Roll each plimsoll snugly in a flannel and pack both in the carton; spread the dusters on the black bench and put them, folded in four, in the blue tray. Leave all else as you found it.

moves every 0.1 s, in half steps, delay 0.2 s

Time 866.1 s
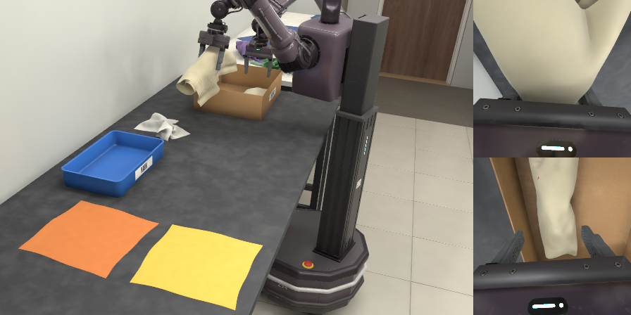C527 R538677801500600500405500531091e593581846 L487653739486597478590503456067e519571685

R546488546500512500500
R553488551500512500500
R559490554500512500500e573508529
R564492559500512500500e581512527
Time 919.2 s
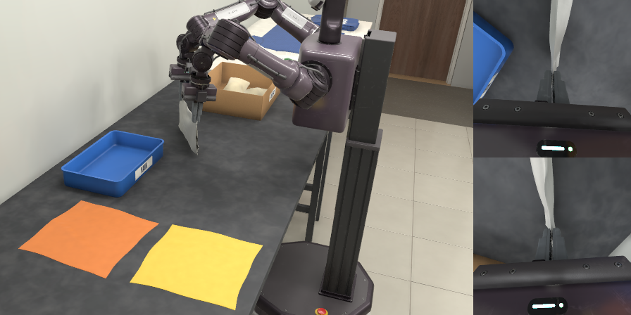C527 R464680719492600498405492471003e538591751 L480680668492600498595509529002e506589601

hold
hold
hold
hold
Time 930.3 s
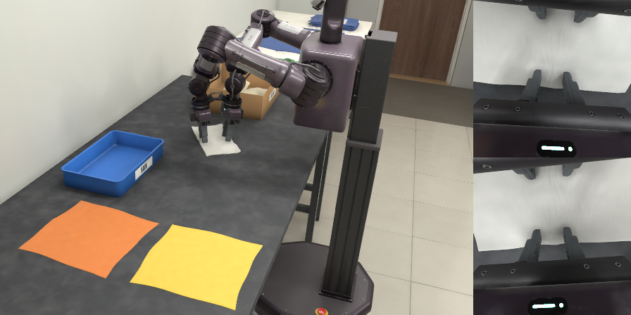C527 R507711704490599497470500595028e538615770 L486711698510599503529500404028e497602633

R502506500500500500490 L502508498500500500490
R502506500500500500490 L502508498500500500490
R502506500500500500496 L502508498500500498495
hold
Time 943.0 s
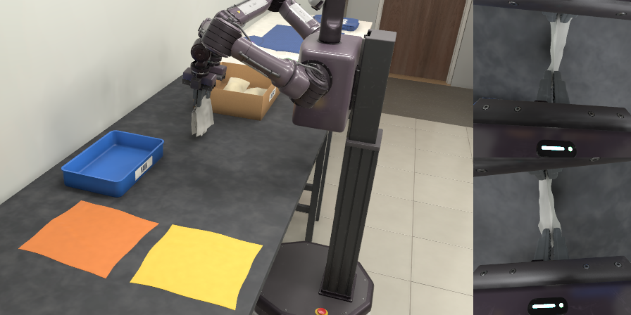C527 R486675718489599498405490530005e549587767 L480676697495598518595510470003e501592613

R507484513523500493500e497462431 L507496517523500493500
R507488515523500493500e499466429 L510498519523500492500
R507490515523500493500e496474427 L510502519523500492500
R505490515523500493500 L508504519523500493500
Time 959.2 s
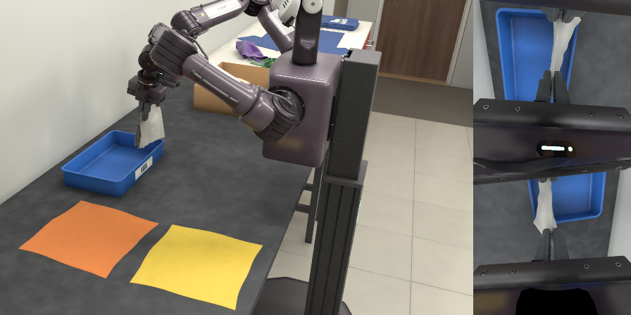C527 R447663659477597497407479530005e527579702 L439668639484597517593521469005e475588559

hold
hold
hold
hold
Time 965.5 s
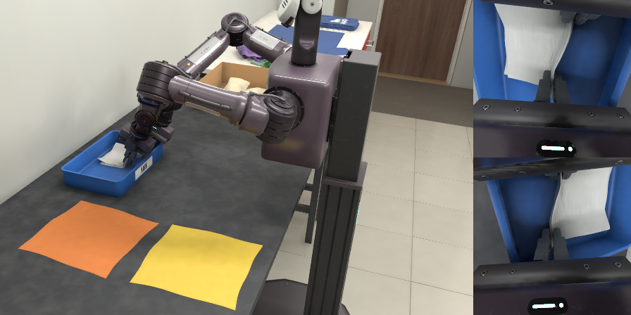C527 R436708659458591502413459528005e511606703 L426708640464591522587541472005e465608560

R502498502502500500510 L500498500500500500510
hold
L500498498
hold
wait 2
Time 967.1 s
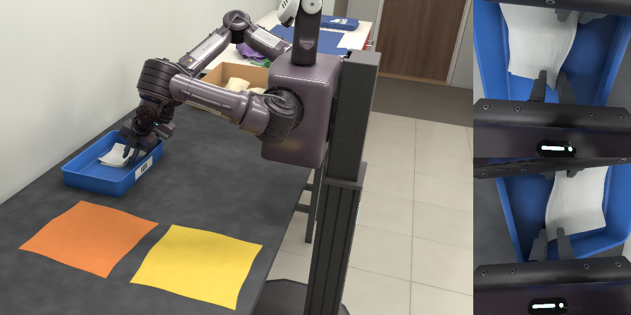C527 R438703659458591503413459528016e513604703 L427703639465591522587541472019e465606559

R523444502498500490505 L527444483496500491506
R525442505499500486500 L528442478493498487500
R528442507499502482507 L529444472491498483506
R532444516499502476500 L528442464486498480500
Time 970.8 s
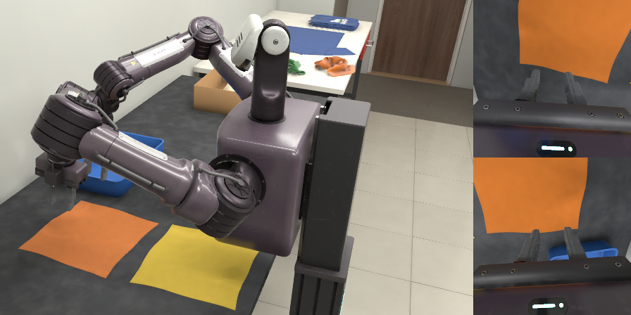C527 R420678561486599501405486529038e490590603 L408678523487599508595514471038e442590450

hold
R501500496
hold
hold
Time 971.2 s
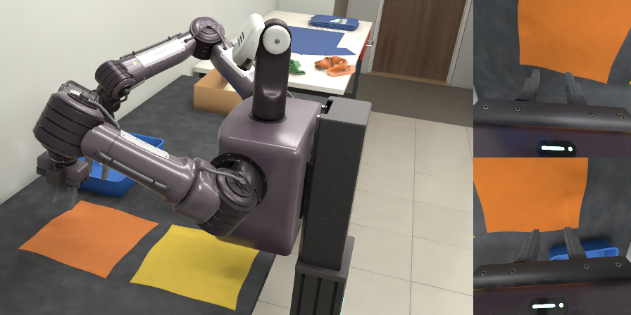C527 R420678562486599500405486529038e490590602 L409678524487599508595514471038e442590450

L502498500
hold
hold
R513518504500502498500 L505518493500502498500
R522540510499502496500 L507540484497502496500
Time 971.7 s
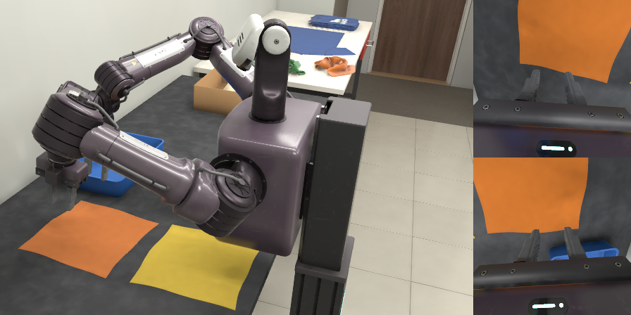C527 R420678561486599500405486529038e490590602 L408678523487599508595514471038e442590450

R529556515501502494500 L508558478495502495500
R532564516500504492500 L508564478495504493500
R532564516498506490500 L510564480494506491500
R529558513498504490500 L509558482497506493500
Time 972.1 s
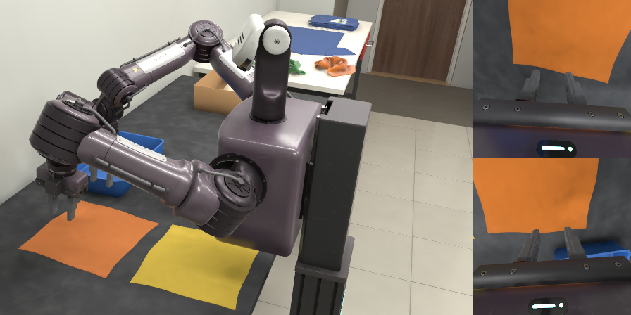C527 R424685563489599501405489531038e490593605 L409685520490599506595511470038e440594449

R524552510500504492500e485522499 L507554484495504493500e490522514
R518548507500504492500e484520493 L508548486495504493500
R511544504499504494500 L507544493497504494500
R506540501499502494500 L504538497497502496500
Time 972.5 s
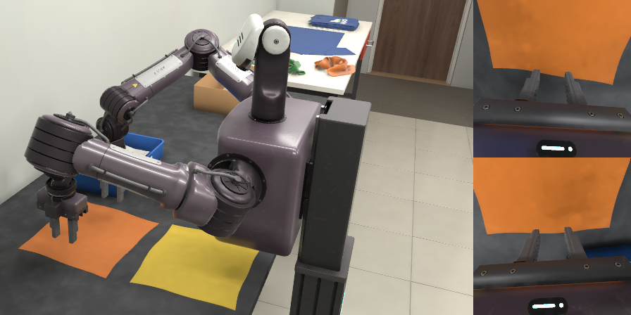C527 R429698566495600500406495534038e488600607 L410698517496600503594505466038e437600450

R504532499 L502532498
R504526499 L502526500
R502520500 L504520499
R502514500 L502514500
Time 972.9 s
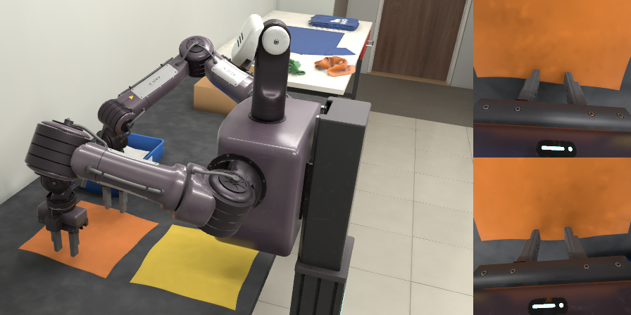C527 R431708567500600500407500536038e485604606 L411708516500600500593500464038e436604453

R502508500 L502508500
R502506500 L502504500
hold
hold
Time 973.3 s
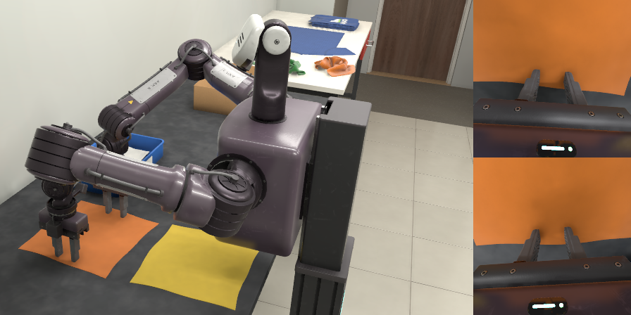C527 R431711567500600500407500536038e484606606 L411711516499600500593500464038e435606454

hold
R502506500500502500490 L502506500500500500490
hold
R502506500500500500500
R502506500500500500494
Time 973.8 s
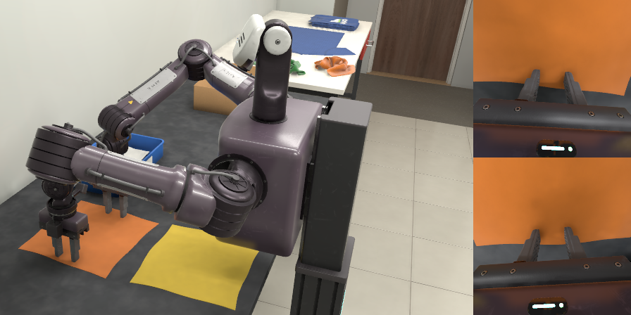C527 R431711567500600500407500536038e484606606 L411711516500600500593500464038e435607454

hold
L502504498502500500494
hold
L502506498500500500500
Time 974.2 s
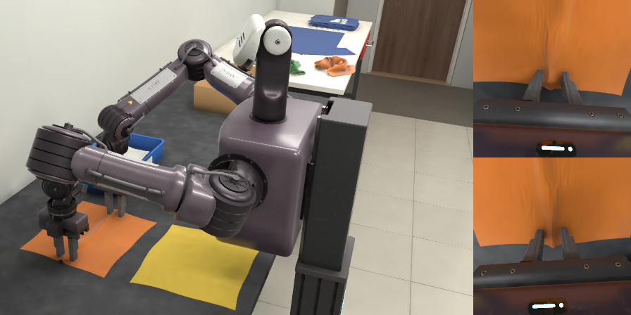C527 R431711567500600500407500537026e484606606 L411711516500600500593500464026e435607454

hold
R504506499500498500490 L502506500500500500490
hold
L502506498500500500497
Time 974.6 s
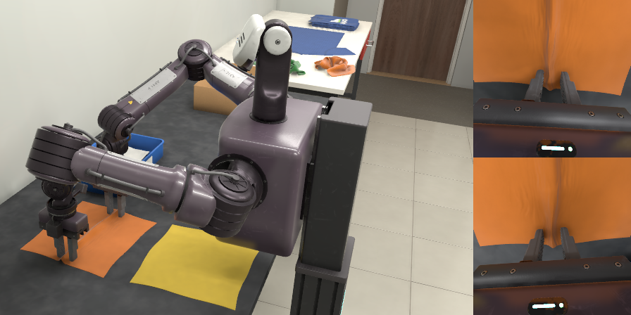C527 R431711567500600500407500536026e484606606 L411711516500600500593500464019e435607454

L502506498500500500492
hold
R502506502500500500497 L502506498500500500508
hold
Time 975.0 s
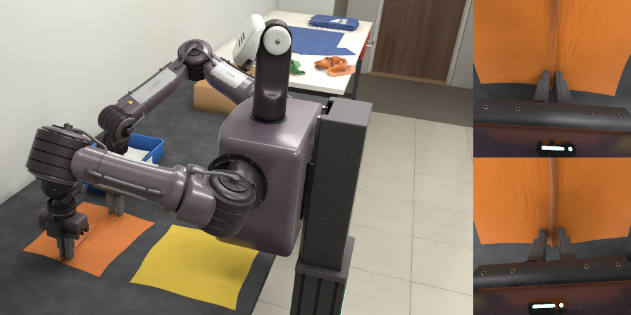C527 R431711567500600500407500536017e484606606 L411711516500600500593500464008e435607454

hold
hold
hold
hold
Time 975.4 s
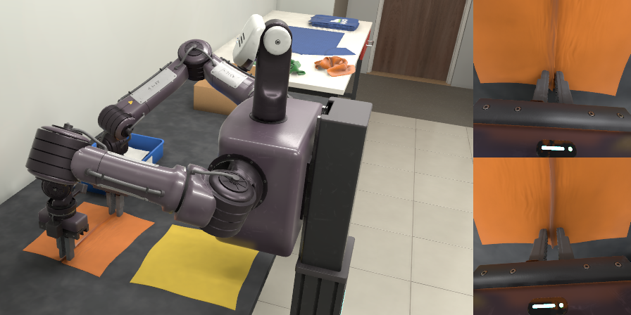C527 R431711567500600500407500536015e484606606 L411711516499600500593501464010e435607454

hold
R502506500500500500493 L504506499500500498492
hold
L504504497500500500500
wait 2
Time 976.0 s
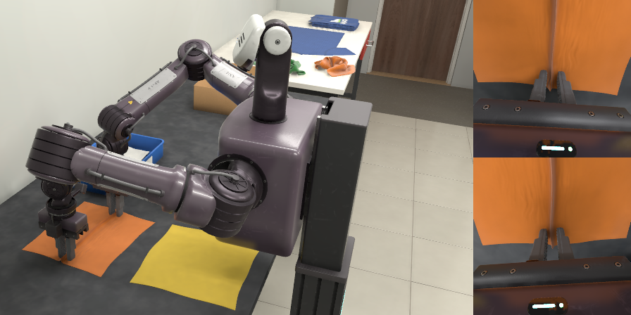C527 R431711567500600500407500536014e484606606 L411711516500600500593500464016e435607454

R504506501500500500497 L502506500500500500497
hold
R502506502500500500504 L504504499500500500504
hold
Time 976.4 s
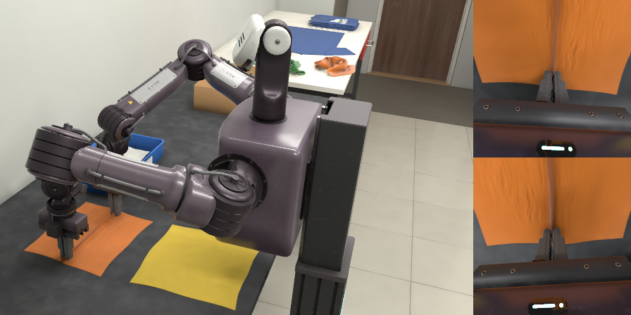C527 R431711567500600500407500536003e484606606 L411711516499600500593500464003e435607454

hold
hold
R502500500 L502500500
hold
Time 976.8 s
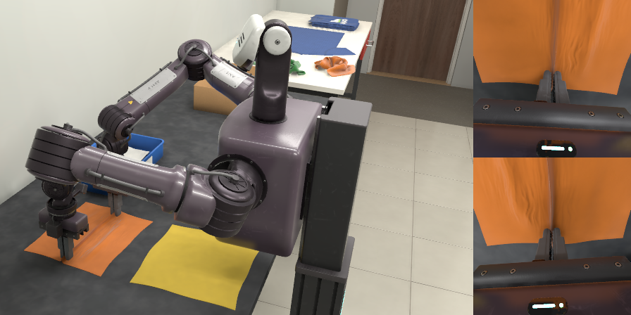C527 R431711567500600500407500536003e484606606 L411711516499600500593501464003e435607454

R502500500
L502500500
hold
R502500500500500500495 L502500500500500500495
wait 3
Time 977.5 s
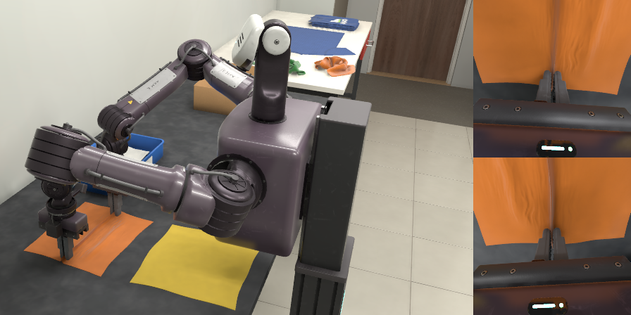C527 R431711567500600500407500536004e484606606 L411711516500600500593500464004e435607454

hold
hold
R502496500 L502496500
R502486500 L502486500
R502474500 L502472500
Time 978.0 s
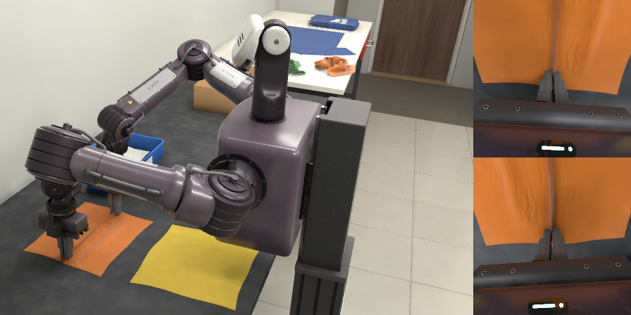C527 R431711567500600500407500536003e484606606 L411711516500600500593500464003e435607454

R504462499 L504462497
R504454499 L504456497
R502454500 L504454499
R502454502 L502454500
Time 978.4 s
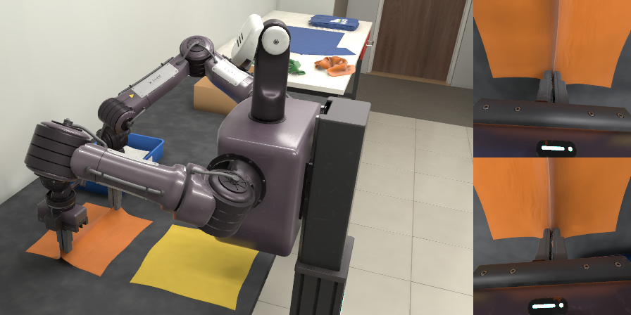C527 R431705567500600500407500536003e485604607 L411705516499600500593501464003e436604452

R502454500 L502454500
R502450500e509474494 L502450500
R502446500e511470492 L502446498
R502444500 L502444498
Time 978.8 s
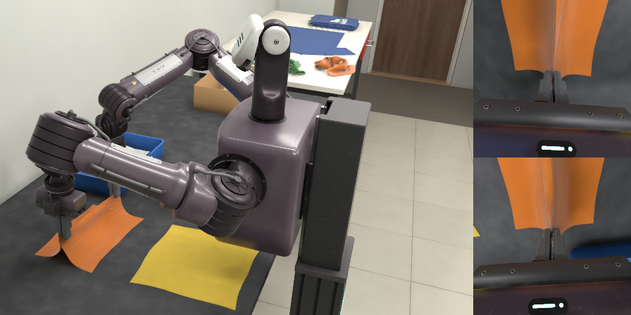C527 R431695567500600500407500536003e488599607 L411695516500600500593500464003e438599451

R502448500 L502448500e513474502
R500456500500498500500 L502456500500496500500e511478502
R494470499500488500500 L503470495500488502500e508486498
R483482497500480502500 L506480491500480502500
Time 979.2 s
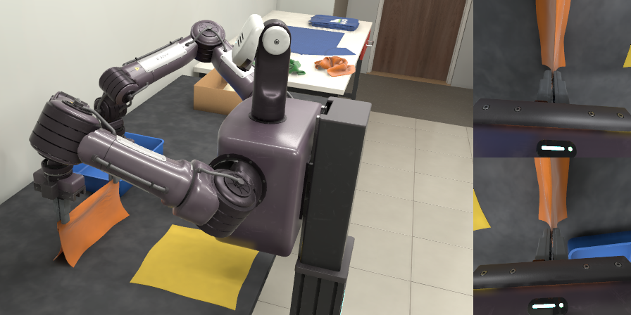C527 R431684567500600500407500536003e491593606 L411684516500600500593500464003e441593449

R466488494501476504500 L509486484500474502500
R453488491501472504500 L510490480500472502500
R447492488501470504500 L510492476501472504500e508492480
R445494488501472504500 L510494476501472504500e511484484
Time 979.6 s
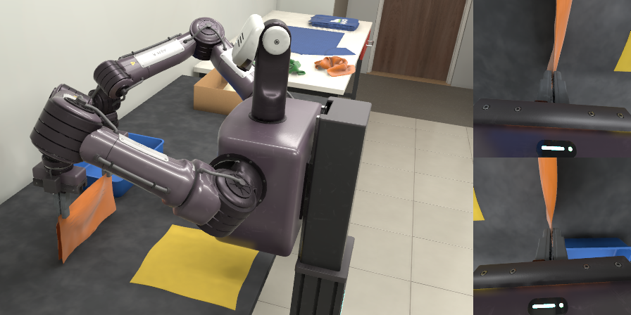C527 R427679566498600500403498523003e490590603 L412679514498600500597502477003e442591447

R449496487501472504500 L506496478500472502500e506492489
R450498483501472504500 L501498484500472502500
R448502482499472506500 L499500484499472504500
R445500478499472506500 L497502484499472504500
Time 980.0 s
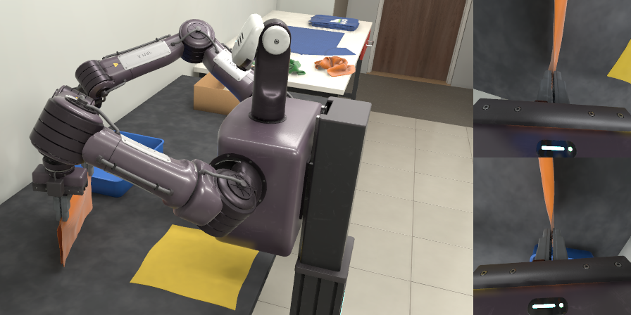C527 R413678563496600500400496499003e484590594 L413678508496600500600504501003e444589442

R444500476499472506500 L499502484499472504500
R448502475499474504500 L499502484499474504500
R461502479499482504500 L500500488499480504500
R477500486501488504500 L501500494500488502500
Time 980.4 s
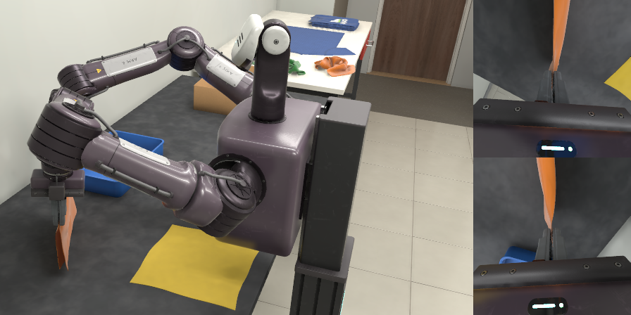C527 R402678559493600498402493480003e478593584 L412679505493600498598507520002e444590439

R491500496500494502500
L502498500
R505498503
hold
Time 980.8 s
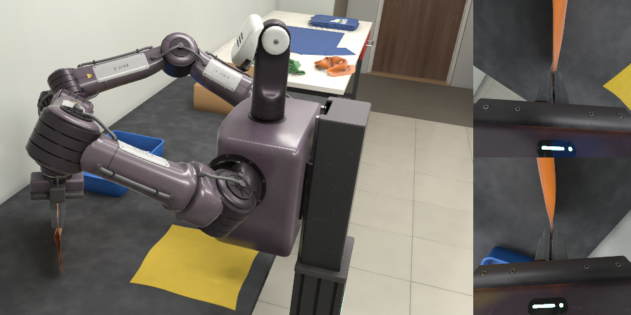C527 R395679556492600497405491470003e475595577 L412679503492600498595509530002e444591438

hold
hold
hold
hold
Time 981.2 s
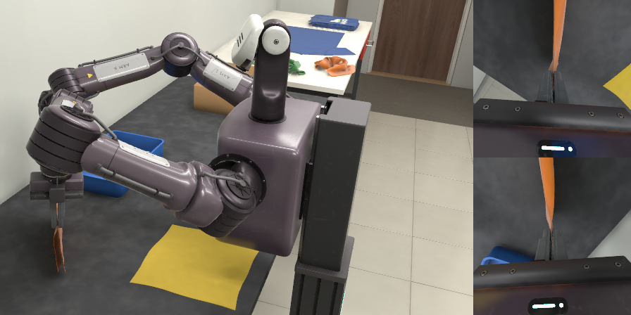C527 R395679556492600497405491470003e475595578 L412679503492600498595509529002e444591438

hold
hold
hold
hold
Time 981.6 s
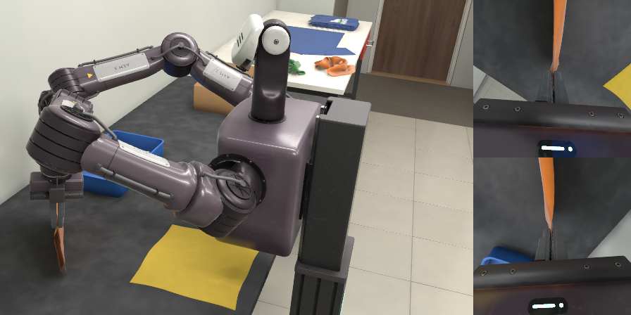C527 R395679556492600497405491470003e475595578 L412679503492600498595509529002e444591438

R511508504 L511508504498498502500
R520518508499500504500 L522518506499498504500
R529526513497500507500 L530524508497500507500
R538528515497500507500 L537528511497500507500
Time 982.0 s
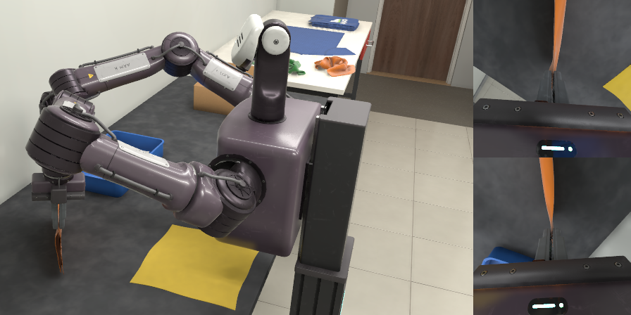C527 R396680556491600497405491470003e475595579 L413680504491600497595510530002e444591438

R541530514498500509500e522500553 L543532512498500509500e494504520
R545530514498500509500 L545532512498500509500
R547528513496500509500 L545528512496500511500
R548530515496500511500 L548530515496500511500
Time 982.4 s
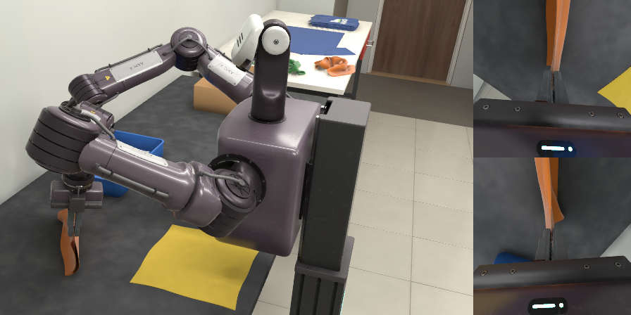C527 R404687559485599495406484470003e480595591 L421687506485599495594516530002e443592440

R548532515498500511500 L548530515496500511500
R546532516498500511500 L548532515496500509500
R545534514496500511500 L545534514496500511500e495502558
R545536514494500513500 L545536512496500513500e505488570
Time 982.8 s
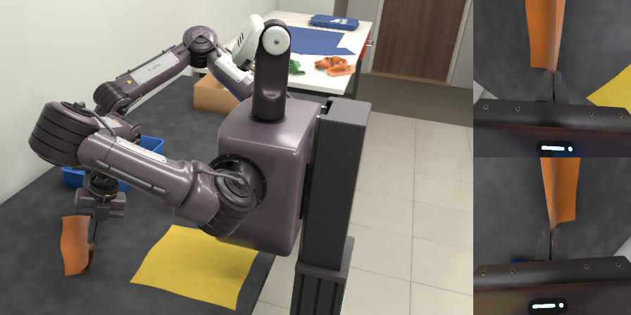C527 R414694562477597493407476471003e487596604 L431694509477597493593524529002e441593448

R543536514496500513500 L543534512496500513500e508492574
R543534512496500513500e532540549 L543534512496500513500e504508573
R539530511496500513500e537552554 L539532511496500513500
R532526510496500513500e535550546 L534526510496500511500
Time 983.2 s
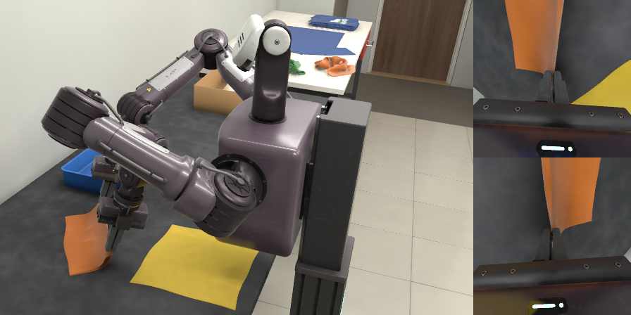C527 R424702565468594490410467472003e495600614 L440702512468594490590534528002e441592462

R530522508496500511500e533536534 L532522508496500511500
R528518507498500511500e532526526 L530518506496500511500e518508564
R521512504498500509500e527522521 L521512504498500509500e524496552
R515506501499500506500e519520515 L513506502499500506500e521492535
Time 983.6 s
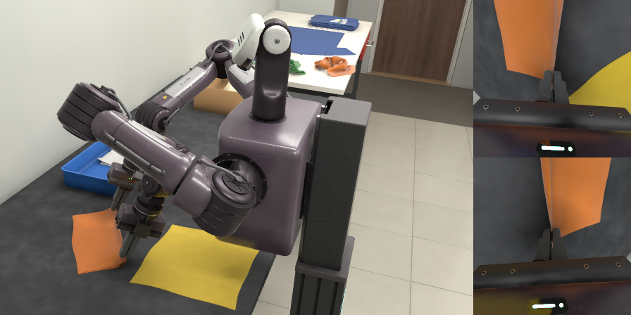C527 R431708568460591487413458473003e503610625 L447708515460591487586542527002e443596478

R508502498 L506504499e509496517
hold
hold
L502498498
